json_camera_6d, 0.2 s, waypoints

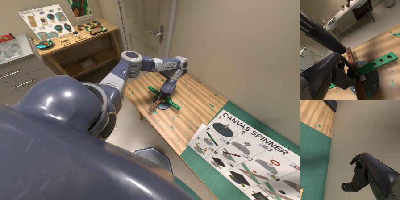R 754 114 333, 40 45 80, -13 -84 53, 47, tips 15 5 124, 14 89 125, 6 44 74, -10 40 66, -21 39 59. L 99 -37 716, 0 53 85, 60 -68 42, 21, tips 14 -21 125, 16 -70 125, 7 -45 63, -10 -43 56, -22 -41 51. Base. Head 34 57. Camera 676, 0 -54 -84
{"right": {"position": [0.754, 0.114, 0.333], "rotation": [-0.908, 0.317, 0.275, -0.130, -0.836, 0.534], "gripper": 0.047, "thumb": [0.015, 0.005, 0.124], "index": [0.014, 0.089, 0.125], "middle": [0.006, 0.044, 0.074], "ring": [-0.010, 0.040, 0.066], "little": [-0.021, 0.039, 0.059]}, "left": {"position": [0.099, -0.037, 0.716], "rotation": [-0.802, -0.506, 0.317, 0.597, -0.682, 0.422], "gripper": 0.021, "thumb": [0.014, -0.021, 0.125], "index": [0.016, -0.070, 0.125], "middle": [0.007, -0.045, 0.063], "ring": [-0.010, -0.043, 0.056], "little": [-0.022, -0.041, 0.051]}, "base": [0.000, 0.000, 0.000], "head": [0.596, 1.000]}

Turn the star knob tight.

{"right": {"position": [0.754, 0.114, 0.333], "rotation": [-0.907, 0.317, 0.275, -0.130, -0.835, 0.534], "gripper": 0.047, "thumb": [0.015, 0.005, 0.124], "index": [0.015, 0.088, 0.125], "middle": [0.006, 0.044, 0.074], "ring": [-0.010, 0.040, 0.065], "little": [-0.021, 0.039, 0.059]}, "left": {"position": [0.099, -0.037, 0.715], "rotation": [-0.950, -0.261, 0.169, 0.311, -0.808, 0.500], "gripper": 0.025, "thumb": [0.014, -0.018, 0.125], "index": [0.016, -0.073, 0.125], "middle": [0.007, -0.045, 0.063], "ring": [-0.011, -0.042, 0.056], "little": [-0.021, -0.041, 0.051]}, "base": [0.000, 0.000, 0.000], "head": [0.595, 1.000]}
